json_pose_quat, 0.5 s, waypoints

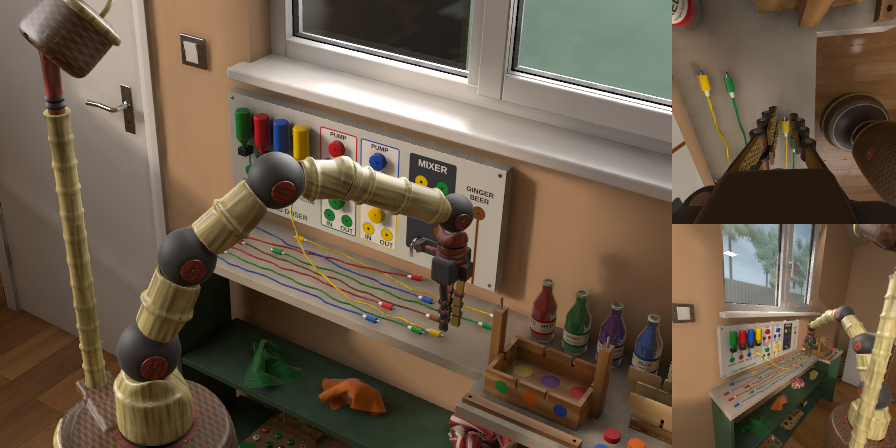R 684 -154 56, 1 0 -100, -94 -35 -1, 19. Base. Camera -512 -1530 1346, 47 73 -50, 84 -54 0
{"arm": {"position": [0.684, -0.154, 0.056], "rotation": [0.003, -0.822, 0.570, -0.002], "gripper": 0.019}, "base": [0.000, 0.000, 0.000]}

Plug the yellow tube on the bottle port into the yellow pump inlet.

{"arm": {"position": [0.670, -0.117, 0.037], "rotation": [0.003, -0.831, 0.556, -0.001]}}
